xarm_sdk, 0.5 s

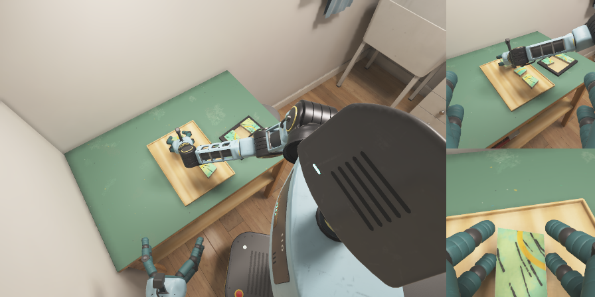R 522 -439 62, 47 -66 -59, -81 -58 0, 45, tips 19 -31 131, 19 30 131, -19 32 131, -19 -32 131. L 353 54 388, 16 -93 -34, -98 -17 0, 112, tips 19 66 131, 19 -66 131, -19 -66 131, -19 66 131. Base. Camera 212 131 1047, 9 -49 -87, -99 -17 -1
right.set_servo_cartesian([522.4, -439.4, 62.0, 179.6, -54.0, -54.0])
right.set_gripper_position(345)
right.move_thumb(18.6, -31.1, 131.2)
right.move_index(18.6, 30.5, 131.1)
right.move_middle(-18.6, 32.4, 131.3)
right.move_ring(-18.6, -32.2, 131.4)
left.set_servo_cartesian([353.4, 53.7, 388.5, -179.5, -70.0, -80.4])
left.set_gripper_position(850)
left.move_thumb(18.6, 66.1, 131.0)
left.move_index(18.6, -66.1, 131.0)
left.move_middle(-18.6, -66.1, 131.0)
left.move_ring(-18.6, 66.1, 131.0)
base.move(0.0, 0.0, 0.0)

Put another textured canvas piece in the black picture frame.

right.set_servo_cartesian([431.8, -451.2, 90.7, 180.1, -53.9, -50.2])
right.set_gripper_position(344)
right.move_thumb(18.6, -30.2, 130.8)
right.move_index(18.6, 30.9, 131.1)
right.move_middle(-18.6, 28.7, 130.8)
right.move_ring(-18.6, -28.6, 130.4)
left.set_servo_cartesian([352.9, 53.6, 388.6, -179.5, -70.0, -80.4])
left.move_index(18.6, -66.2, 131.0)
base.move(-0.1, 0.1, 0.0)
